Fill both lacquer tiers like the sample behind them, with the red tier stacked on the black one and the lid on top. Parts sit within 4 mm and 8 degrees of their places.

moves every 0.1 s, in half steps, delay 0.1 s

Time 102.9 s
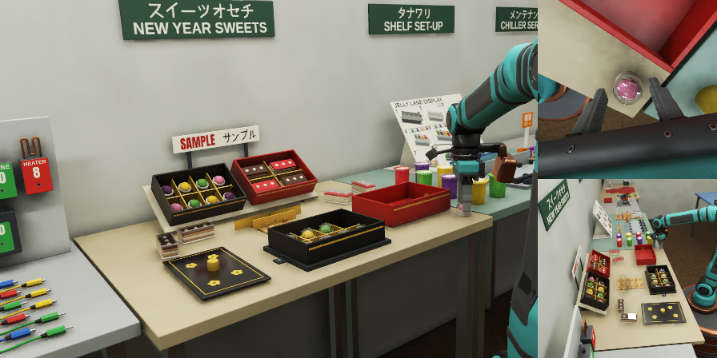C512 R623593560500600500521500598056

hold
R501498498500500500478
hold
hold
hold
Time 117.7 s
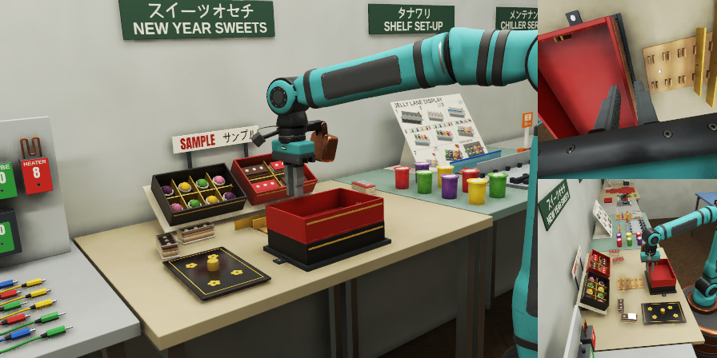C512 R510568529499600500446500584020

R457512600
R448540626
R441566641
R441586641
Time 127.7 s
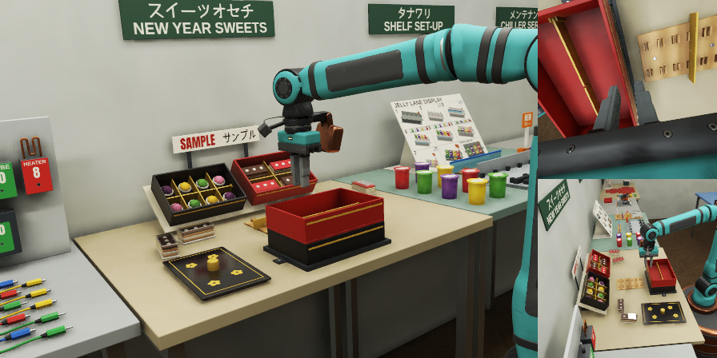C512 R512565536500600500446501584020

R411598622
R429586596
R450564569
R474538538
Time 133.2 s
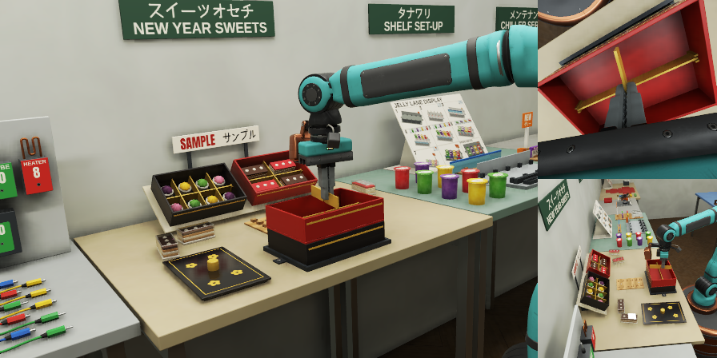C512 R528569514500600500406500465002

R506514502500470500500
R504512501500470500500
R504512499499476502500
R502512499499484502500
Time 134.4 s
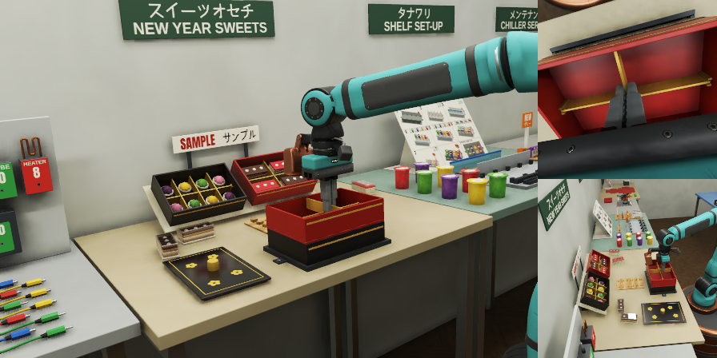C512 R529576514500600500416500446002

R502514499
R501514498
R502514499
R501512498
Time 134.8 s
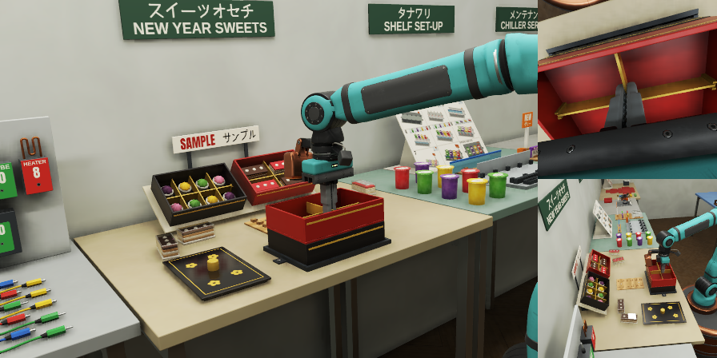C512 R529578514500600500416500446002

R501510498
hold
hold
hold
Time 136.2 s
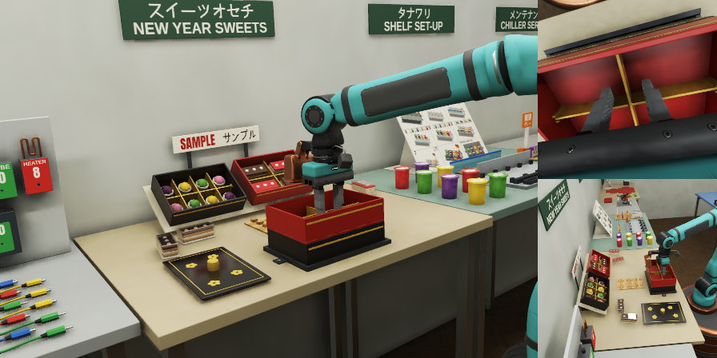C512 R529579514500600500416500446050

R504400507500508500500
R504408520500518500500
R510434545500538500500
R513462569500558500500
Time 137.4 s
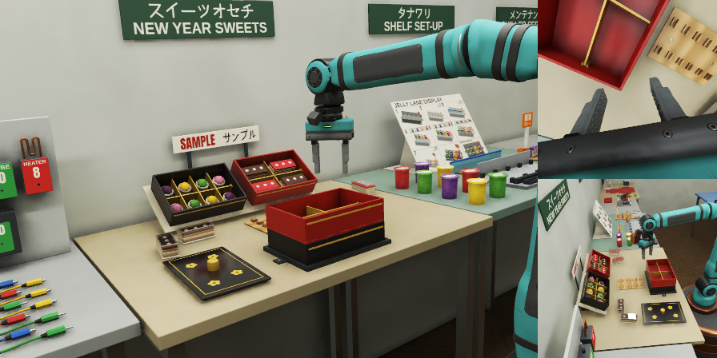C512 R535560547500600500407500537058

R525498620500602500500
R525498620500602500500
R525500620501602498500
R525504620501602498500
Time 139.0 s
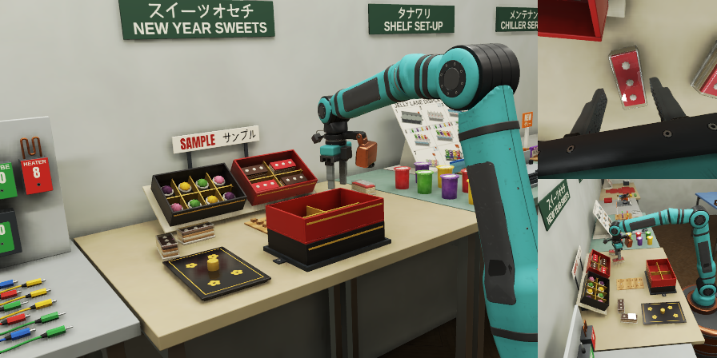C512 R547585611500600500564500577058

R501498498
hold
R502504499
R504516499
R506528500500502500500
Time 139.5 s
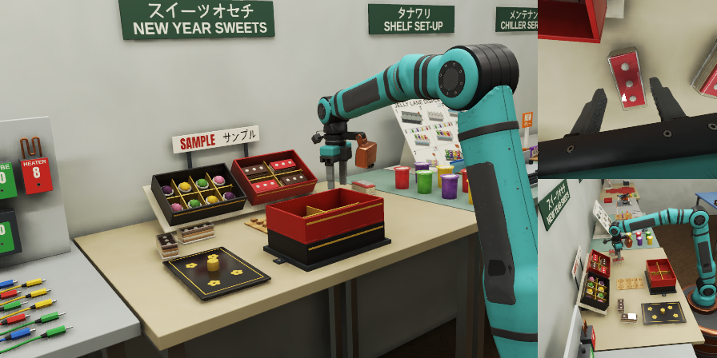C512 R547586611500600500564500577058

R506536500
R504532499
hold
R502508499
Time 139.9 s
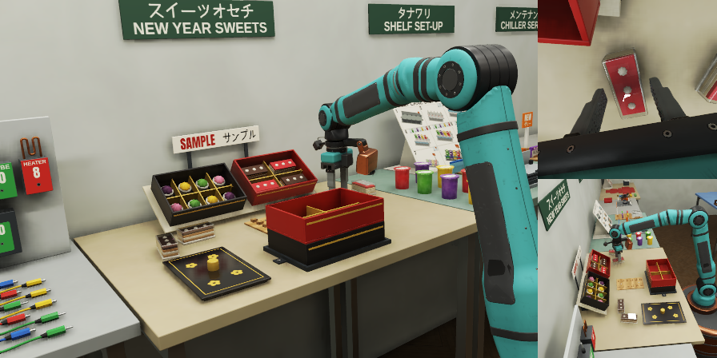C512 R547591612500600500564500577058

hold
hold
R501498498500500500479
hold
hold
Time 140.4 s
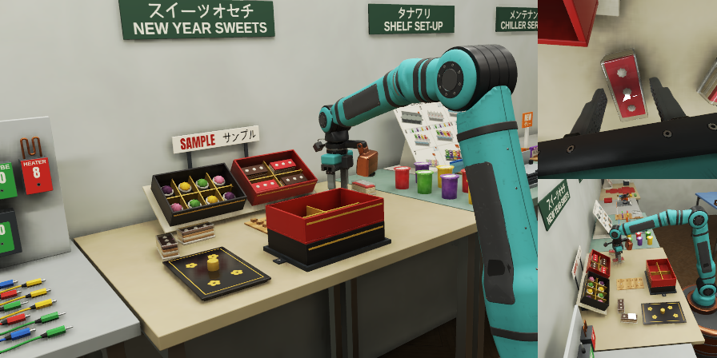C512 R547592612500600500564500576050

hold
hold
R502498499500500500496
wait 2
R501482498
R500462494500498500500
R494430477500492500500
R489406453502484501500
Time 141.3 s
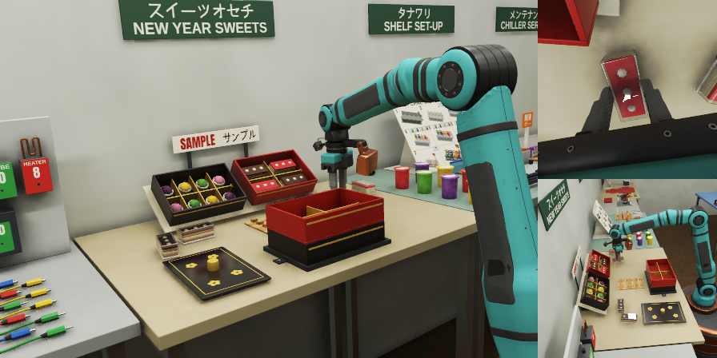C512 R547589611500600500564500577039

R481388417500472500500
R472378383500462500500
R465380358500454500500
R462386342499448502500
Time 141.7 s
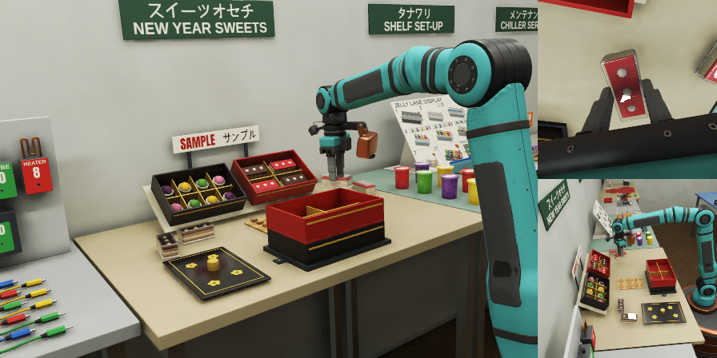C512 R544573599501600500552500585039

R462412336499446502500
R462440334499446502500
R460468335498446499500
R460484334498444499500
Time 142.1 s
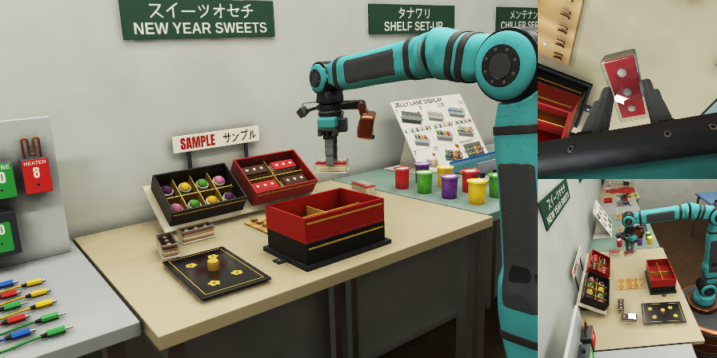C512 R538559574500600501526499597039

R460494334498444499500
R460498334499444502500
R460500334499446502500
R460500335499444502500
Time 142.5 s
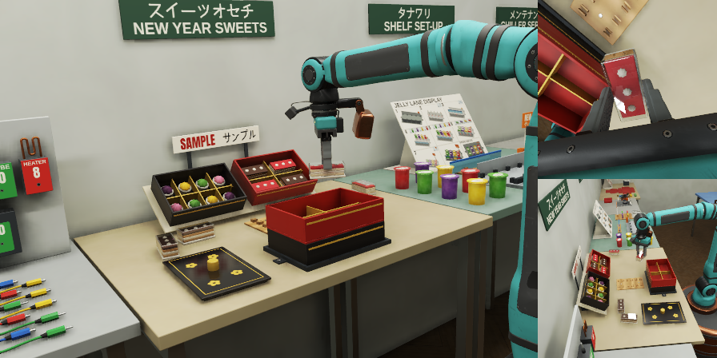C512 R532558551500600501499499600039

R460500335498444499500
R460500335498444499500
R462504342498448499500
R465512354498452501500
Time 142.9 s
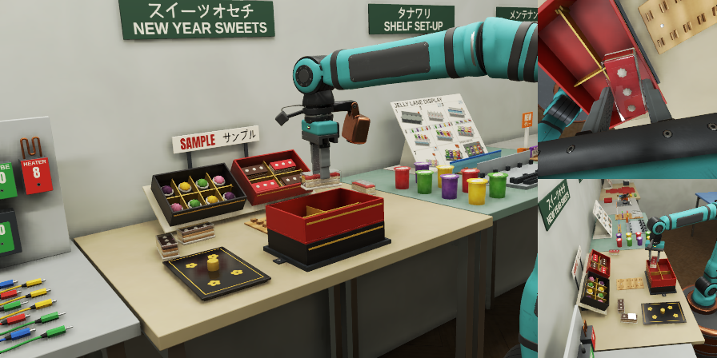C512 R525558526500600501470499595039

R472522383498462501500
R480528415498472501500
R488524450
hold
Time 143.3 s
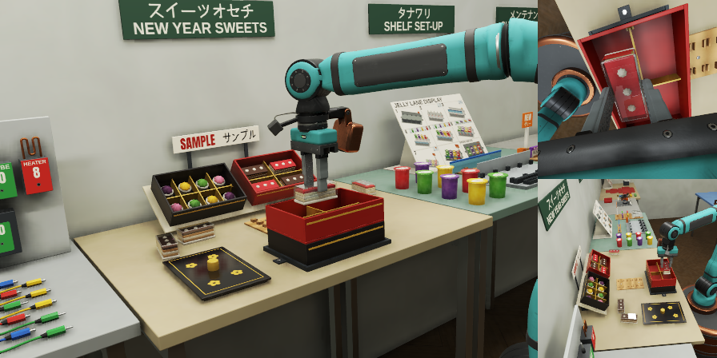C512 R520561506500600500449500586039

hold
hold
hold
R501510496
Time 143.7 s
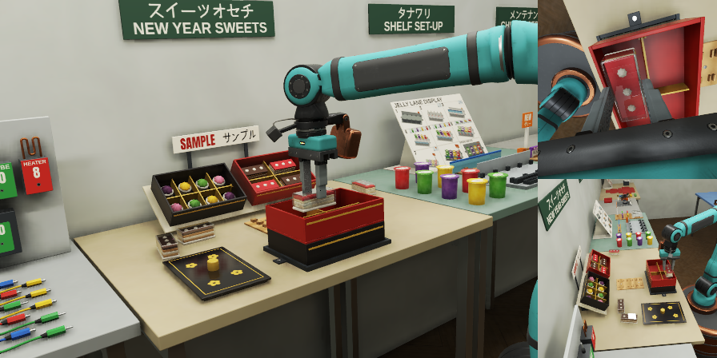C512 R519563503500600500446500584039

R501526496
R502550499
R502568499
R502568499502498501500
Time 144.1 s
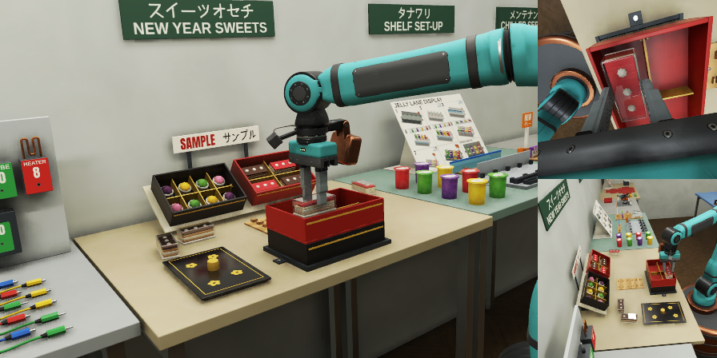C512 R519568503500600500446500584039

R502556499
R501532498
R501516498500500500500
R501504498
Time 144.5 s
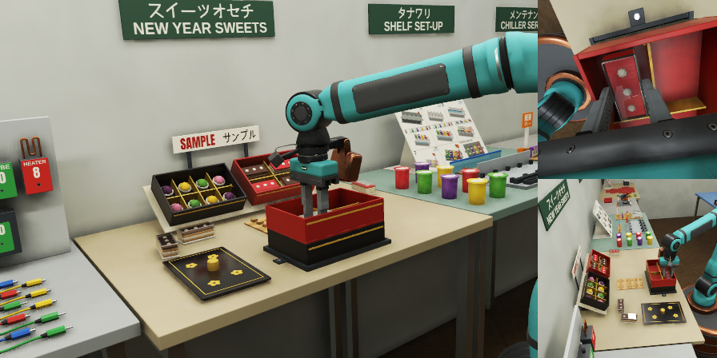C512 R520577503500600500446500584039

hold
hold
R502498499500500500510
R502498499500500500505
hold
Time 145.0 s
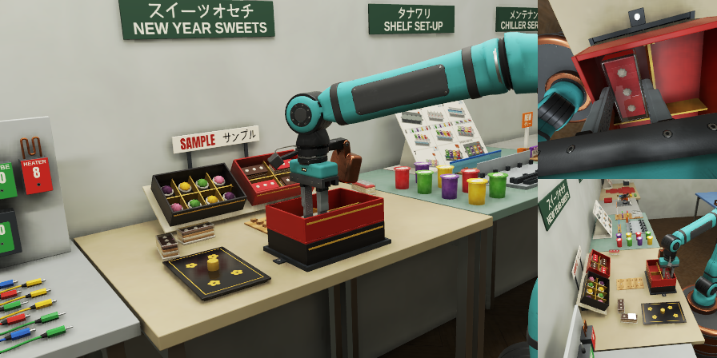C512 R519577503500600500446500584041

hold
hold
hold
R501480498
R501462498
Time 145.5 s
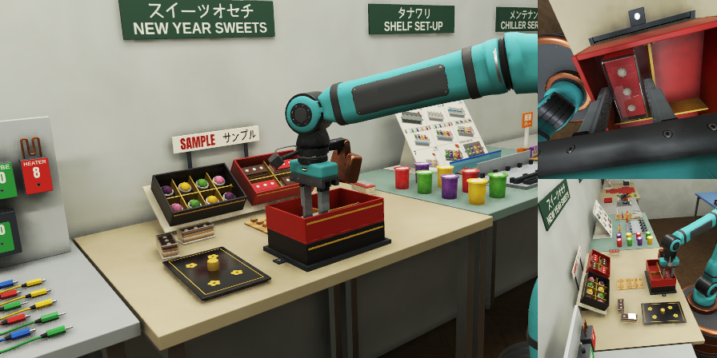C512 R520577503500600500446500584044

R501436498
R496424499500498500500
R478436504500490500500
R451458510500478500500
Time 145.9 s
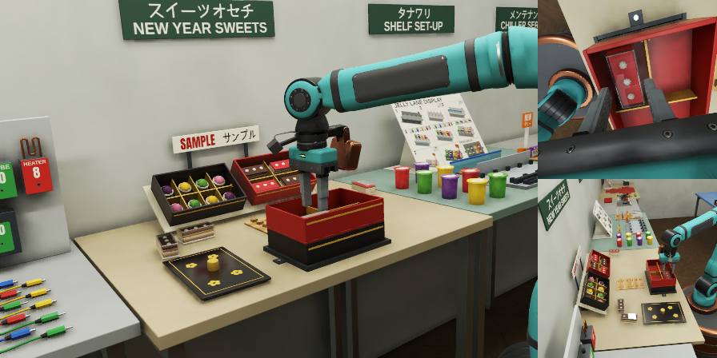C512 R519567503500600500445500583044

R411480519500462500500
R375492527500446500500
R348496534500436500500
R335498536500430500500
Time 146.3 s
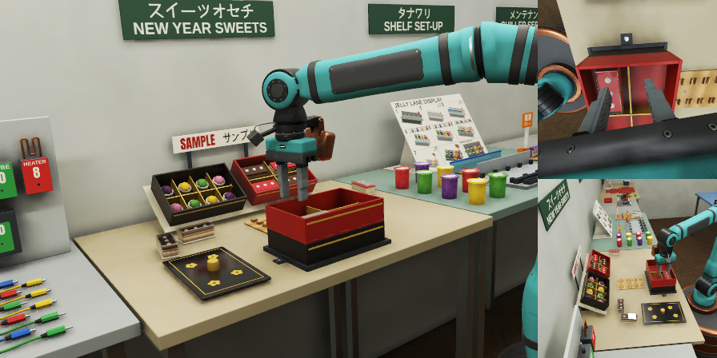C512 R505564506500600500429500571044

R330500537499426502500
R330500537499426502500
R330504537499426502500
R330514539501426502500
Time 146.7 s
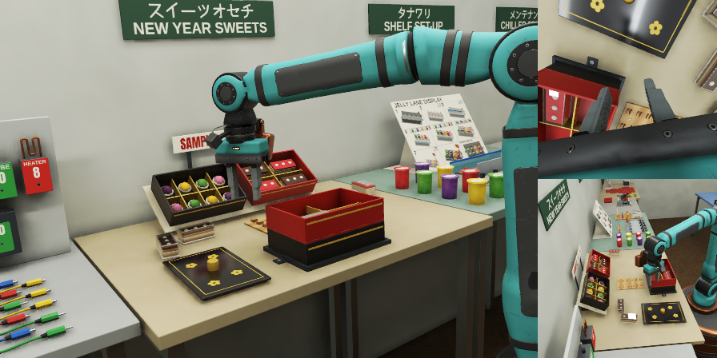C512 R479565512501600500408501538044

R330538539501426502500
R332564539499426502500
R337586537499428502500
R350596534499434502500
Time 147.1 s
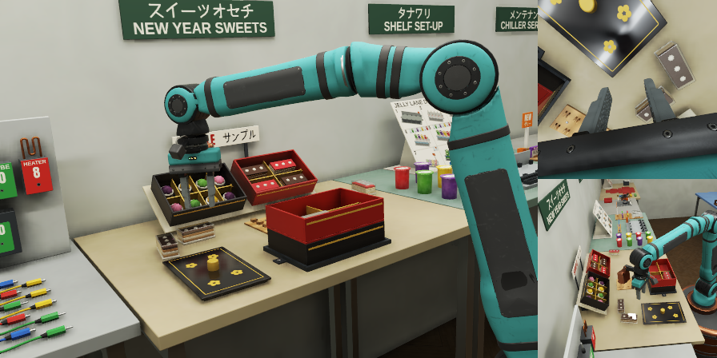C512 R452571519501600500400501499044

R379586526499448502500
R413564518501462502500
R451536510501478502500
R480516504
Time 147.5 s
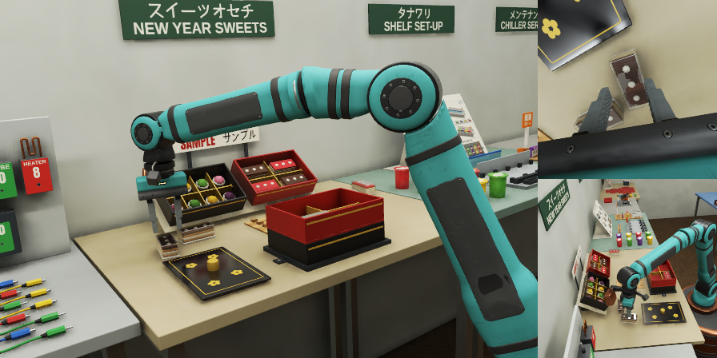C512 R433584523501600500404501471044

hold
hold
hold
hold
R504510501500496500513
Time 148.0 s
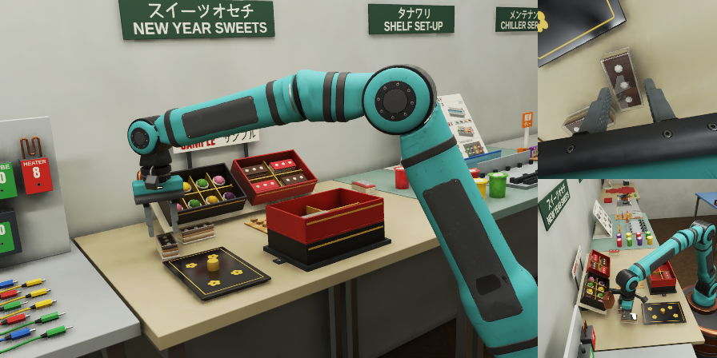C512 R431586523500600500405500468044

R507522504500492500500
R509532505500490500500
R508534502
R506526500
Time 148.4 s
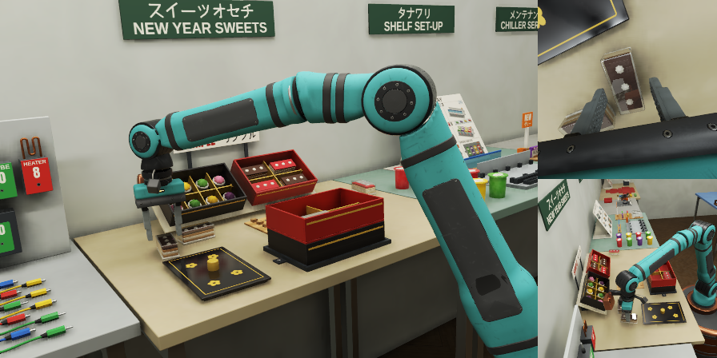C512 R432589524500600500406500465057

R504514499500498500500
hold
hold
hold
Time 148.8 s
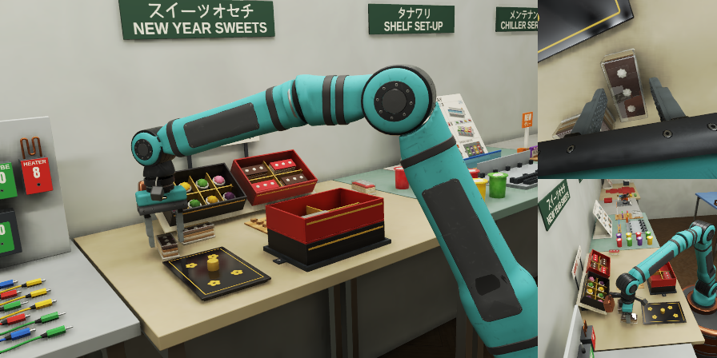C512 R432592524500600500407500463057

R501496498500500500480
hold
hold
R502496499500500500497
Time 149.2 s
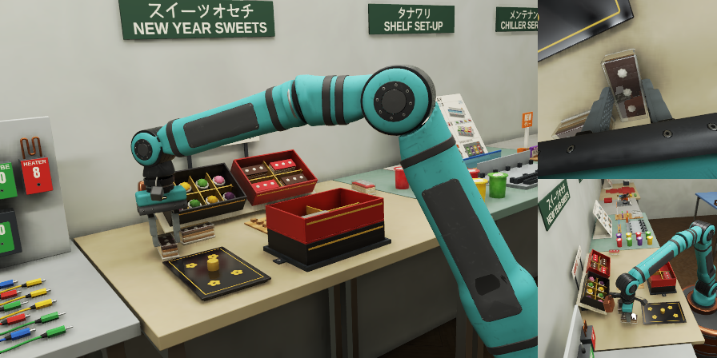C512 R432592524500600500407500463039

hold
R502496499500500500496
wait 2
R502482499
R502462499
R509432498499504502500
R520406498500510500500
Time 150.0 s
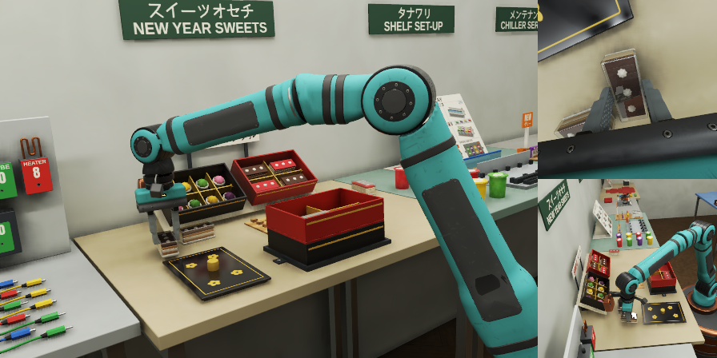C512 R432589524500600500407500463039

R548388493500524500500
R580378491500540500500
R619378488500558500500
R646386487500572500500
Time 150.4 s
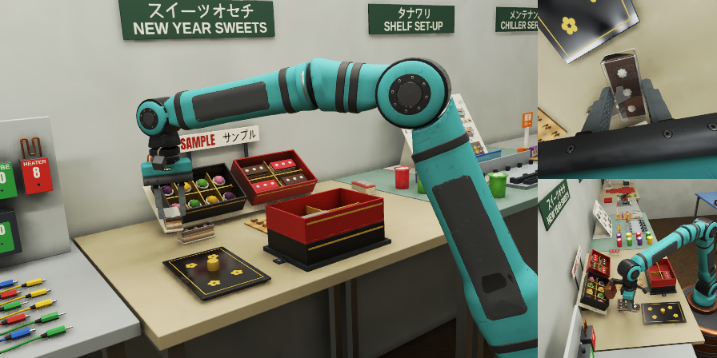C512 R439573524500600500403500476039

R661410486500580500500
R668438484500582500500
R670466484501584498500
R670484484501584498500
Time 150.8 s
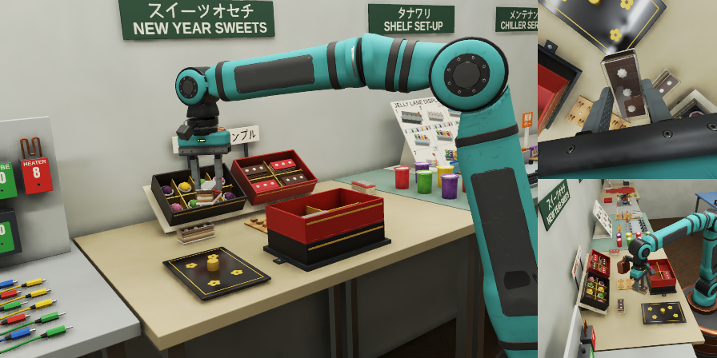C512 R464560522499600500402499518039

R670494484501586498500
R670498484501584498500
R663504484501582498500
R650512487501574498500
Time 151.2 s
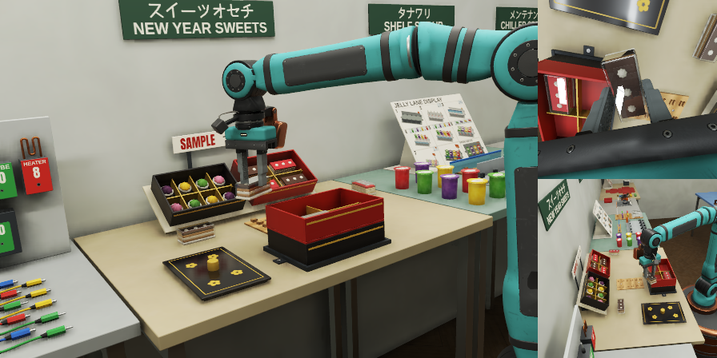C512 R490559519499600500420499560039

R618520489501560498500
R586526492500542500500
R550522494500526500500
hold
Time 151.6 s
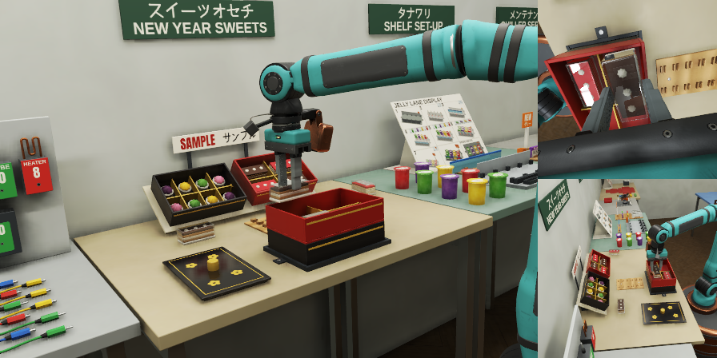C512 R508562518500600500443500582039

hold
R504500499
hold
hold
hold
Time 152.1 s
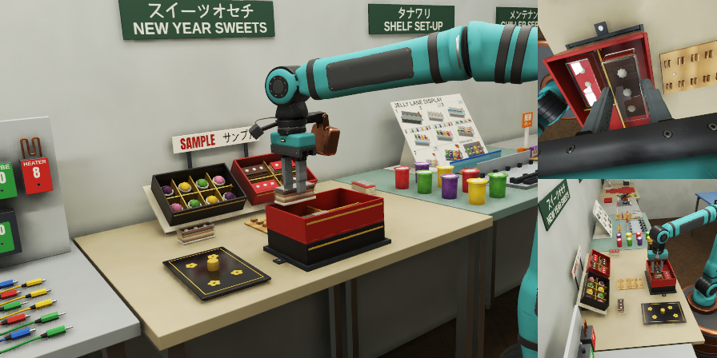C512 R510563518500600500446500584039

R502510499
R502524499
R502550499
R502568499
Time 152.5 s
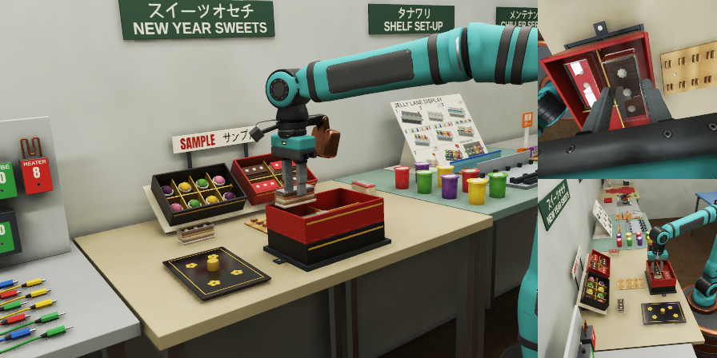C512 R510565518500600500446500584039

R501568498
R502556499
R502532499
R502514499
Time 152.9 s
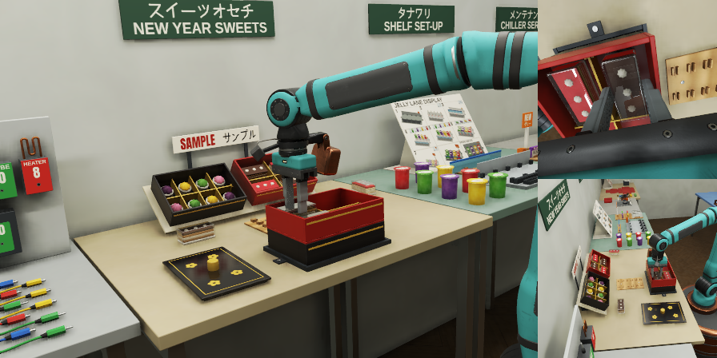C512 R510576518500600500446500584039

hold
hold
hold
R502498499500500500510
R502498499500500500505
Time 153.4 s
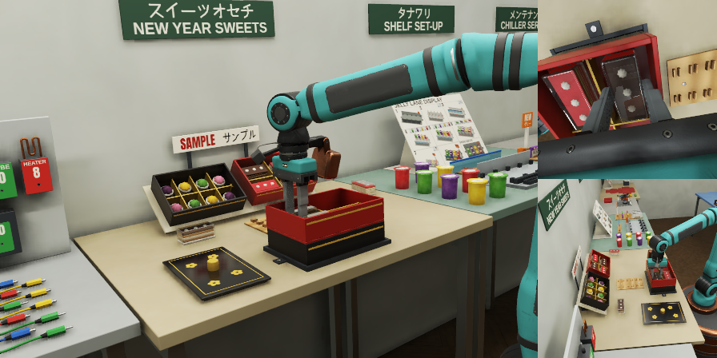C512 R510577518500600500446500584039

hold
hold
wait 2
R501482498
R501466498
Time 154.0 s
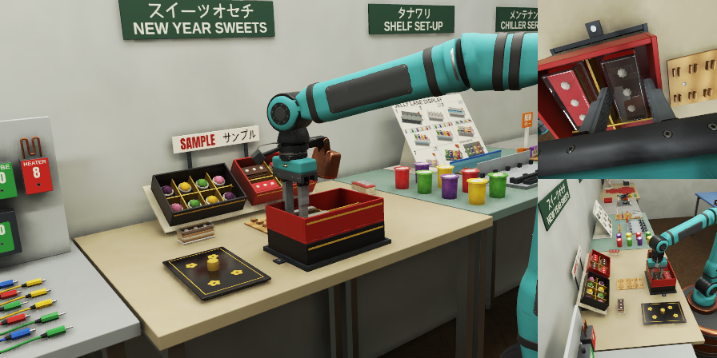C512 R510577518500600500446500584044

R501444498
R498434499
R486444506
R464464514
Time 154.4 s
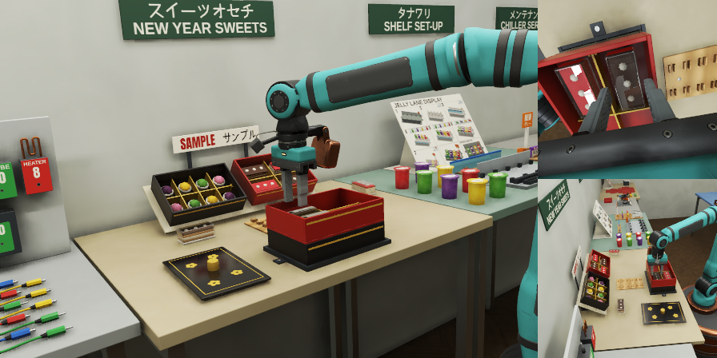C512 R509568518500600500446500584044

R431484529
R399492543
R373498554
R359500560
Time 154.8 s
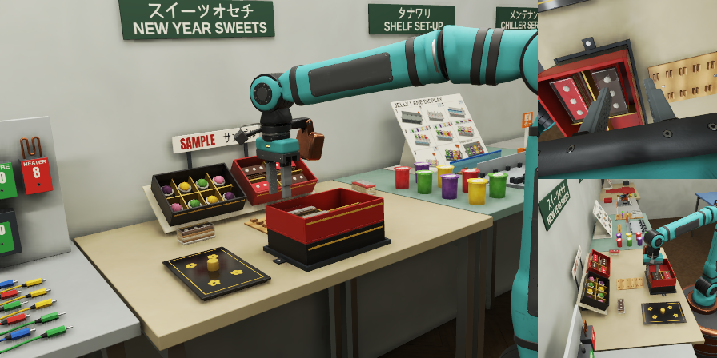C512 R496566524500600500446500584044

R352504562
R349512563
R349534563
R349558563
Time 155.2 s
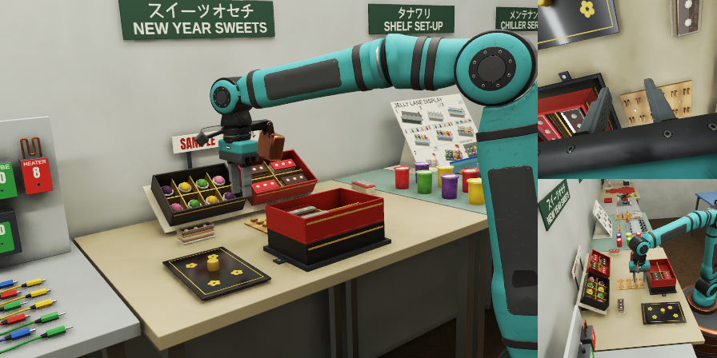C512 R475567533500600500446500584044

R356580561
R368588557
R397578544
R428558531
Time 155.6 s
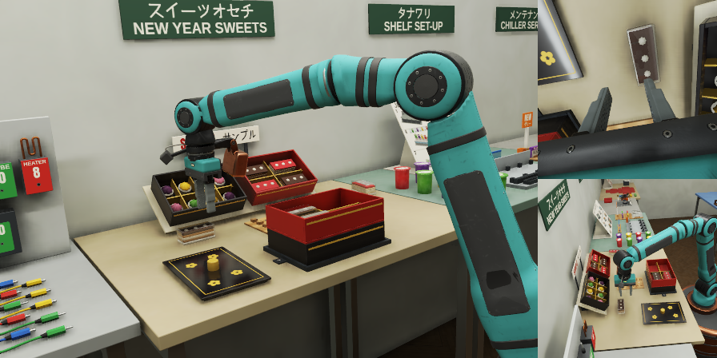C512 R451581543500600500446500584044

R460532515
hold
hold
R500498500
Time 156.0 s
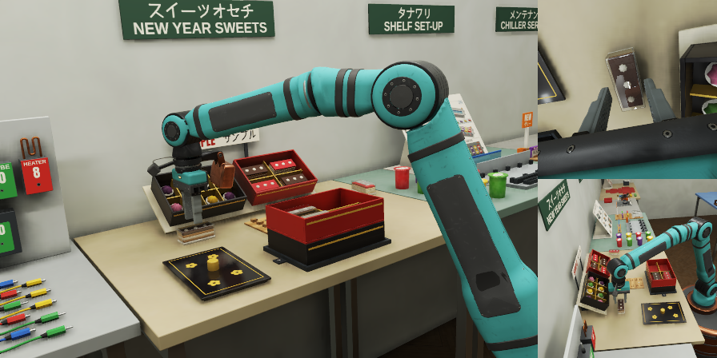C512 R446586545500600500446500584044

R502498501500502500500
hold
hold
hold
R505508497500500500513
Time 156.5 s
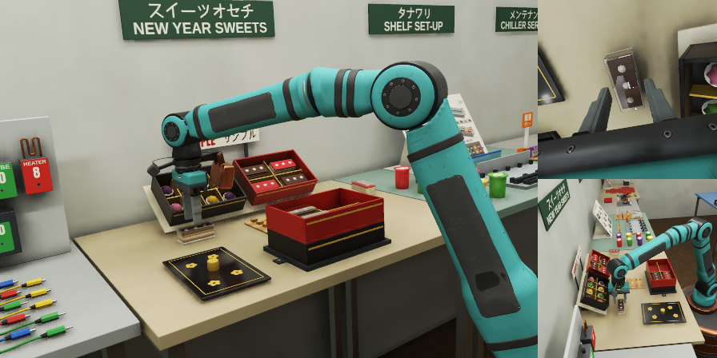C512 R446586546500600500447500585044

R507522498
R507532498
R506534500
R504526499
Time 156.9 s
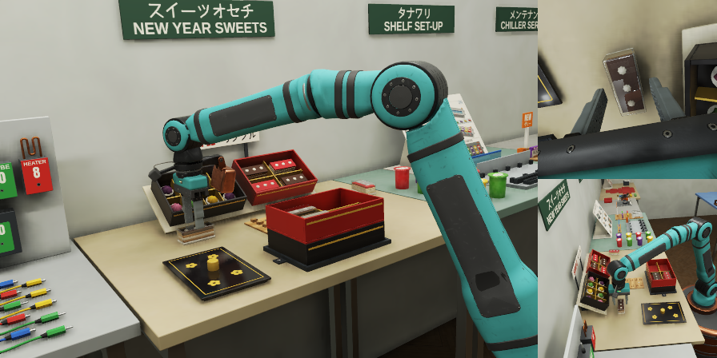C512 R446589546500600500447500585057

hold
hold
hold
hold
R502496499500498500480
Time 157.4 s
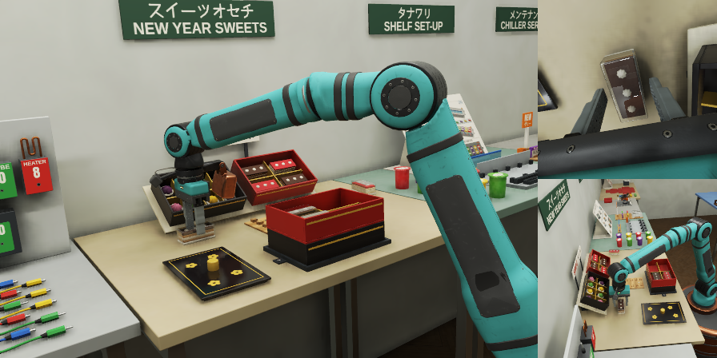C512 R446592546500600500447500585057

hold
hold
R502496499500500500497
hold
R502496499500500500496
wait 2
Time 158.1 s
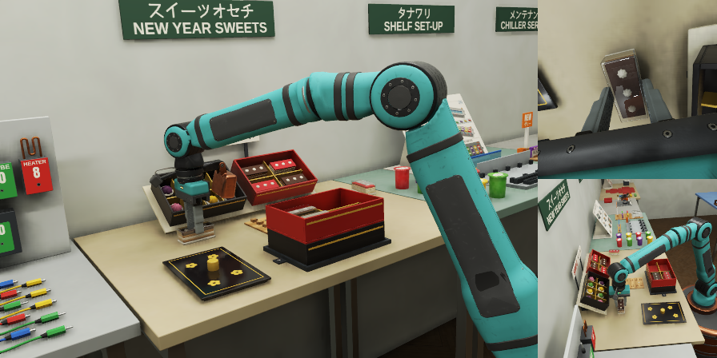C512 R446592546500600500446500584039

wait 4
R503480497
R507460496
R525428493
R548404485
